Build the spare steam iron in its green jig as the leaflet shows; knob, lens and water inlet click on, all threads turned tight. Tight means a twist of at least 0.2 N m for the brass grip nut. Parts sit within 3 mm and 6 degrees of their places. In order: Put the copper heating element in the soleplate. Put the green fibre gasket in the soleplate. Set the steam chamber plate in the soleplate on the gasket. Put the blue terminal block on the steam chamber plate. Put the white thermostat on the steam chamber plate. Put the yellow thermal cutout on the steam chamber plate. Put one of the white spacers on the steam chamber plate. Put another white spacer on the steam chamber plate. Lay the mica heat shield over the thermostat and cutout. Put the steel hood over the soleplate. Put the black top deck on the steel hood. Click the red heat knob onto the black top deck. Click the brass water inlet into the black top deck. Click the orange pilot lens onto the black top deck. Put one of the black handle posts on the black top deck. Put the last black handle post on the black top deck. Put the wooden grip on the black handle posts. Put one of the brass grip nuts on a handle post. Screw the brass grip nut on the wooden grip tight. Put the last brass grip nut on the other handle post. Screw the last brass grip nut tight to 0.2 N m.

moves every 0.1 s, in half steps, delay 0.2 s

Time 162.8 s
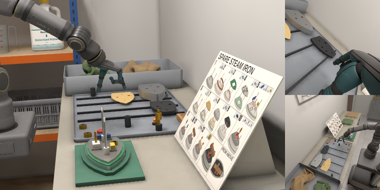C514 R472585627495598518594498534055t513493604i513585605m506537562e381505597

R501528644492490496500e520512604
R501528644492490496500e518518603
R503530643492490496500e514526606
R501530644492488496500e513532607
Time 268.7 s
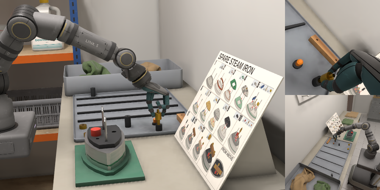C514 R510601597499600500599501515009t513522605i513552605m505537562e414523579

Rt502517495i502484494m500500497
hold
Rm500500497
hold
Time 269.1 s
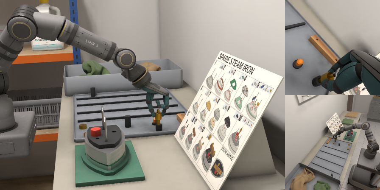C514 R510601597499600500599501515008t513524604i513551605m505537559e414523579

hold
R500484500m500500497e494500492
R499470498
R492456486
R481450469m500501498
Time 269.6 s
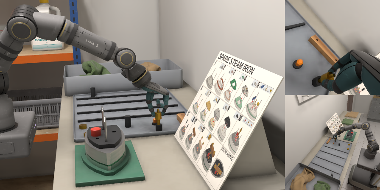C514 R510600597499600500599501515008t513524604i513551605m505537555e413523578

R466450440
R452452416
R443454402
R440456395499500498500
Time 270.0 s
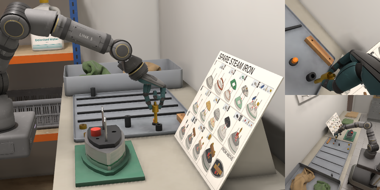C514 R506592590500600500599501515008t513524604i513551605m505538553e407520575

R439458393
R437460391497500500500
R437464391
R436468390
